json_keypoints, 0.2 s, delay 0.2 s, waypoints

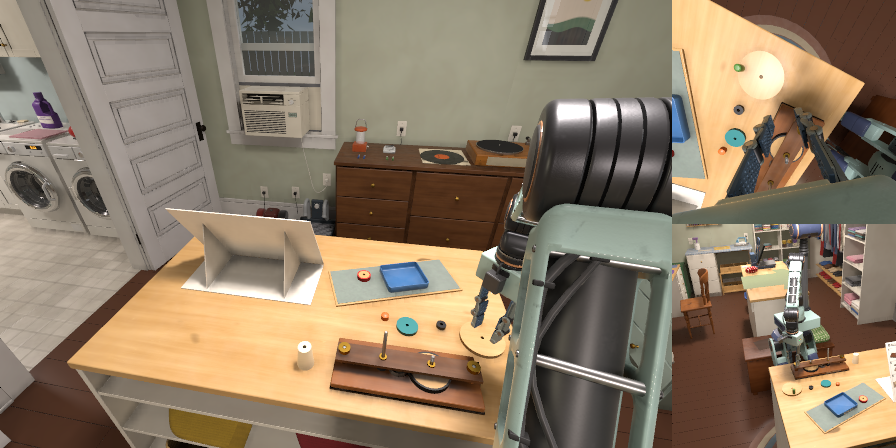R 465 -225 135, 0 1 -100, -89 -46 0, 38. Base. Camera 10 131 684, 85 -4 -52, -4 -100 0
{"arm": {"points": [464.9, -225.4, 254.5, 490.4, -211.2, 134.6, 439.1, -237.9, 134.4]}, "base": [0.0, 0.0, 0.000]}

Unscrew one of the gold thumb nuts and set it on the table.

{"arm": {"points": [439.4, -207.2, 253.5, 465.3, -218.6, 133.3, 412.9, -194.1, 133.6]}, "base": [-0.1, -0.2, 0.000]}
